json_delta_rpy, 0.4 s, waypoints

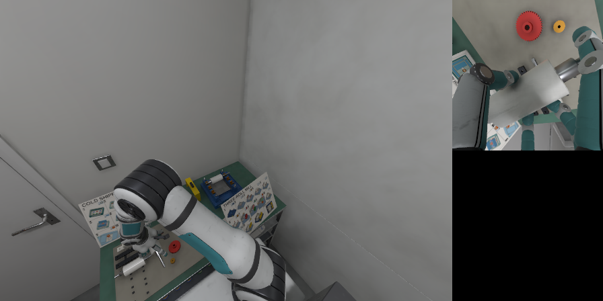R 502 274 192, 25 -6 -97, -14 99 -10, 49, tips 0 -33 146, 89 -29 145, 19 27 146, -19 27 146, -89 -29 145. Base. Camera 16 142 1033, 67 -44 -60, -55 -83 0

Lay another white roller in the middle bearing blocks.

{"arm": {"position": {"x": 14.1, "y": -38.2, "z": 38.9}, "rotation": {"roll": 8.2, "pitch": 2.9, "yaw": -24.3}, "grip": 0.22, "thumb": {"thumb_x": -1.0, "thumb_y": 24.0, "thumb_z": -12.0}, "index": {"index_x": -0.3, "index_y": 0.1, "index_z": 0.2}, "middle": {"middle_x": -6.0, "middle_y": -20.1, "middle_z": -9.0}, "ring": {"ring_x": 6.0, "ring_y": -21.0, "ring_z": -10.0}, "little": {"little_x": 0.1, "little_y": -0.1, "little_z": 0.1}}}
